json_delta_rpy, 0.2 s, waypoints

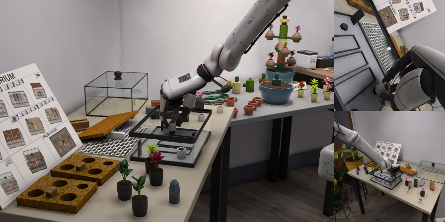R 751 138 52, 33 -8 -94, 53 84 12, 4, tips 21 45 176, 31 88 180, 8 52 100, -13 48 93, -28 48 86. Base. Camera -283 1081 526, 71 -63 -30, -66 -75 0

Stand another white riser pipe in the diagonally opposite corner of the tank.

{"arm": {"position": {"x": -0.3, "y": -0.5, "z": -3.1}, "rotation": {"roll": 1.0, "pitch": -0.2, "yaw": 0.0}, "grip": 0.00, "thumb": {"thumb_x": 0.9, "thumb_y": 4.2, "thumb_z": -0.9}, "index": {"index_x": -0.4, "index_y": -4.0, "index_z": -0.9}, "middle": {"middle_x": 0.0, "middle_y": 0.0, "middle_z": -0.1}, "ring": {"ring_x": -0.7, "ring_y": 0.0, "ring_z": 0.5}, "little": {"little_x": 1.4, "little_y": 0.2, "little_z": -0.2}}}
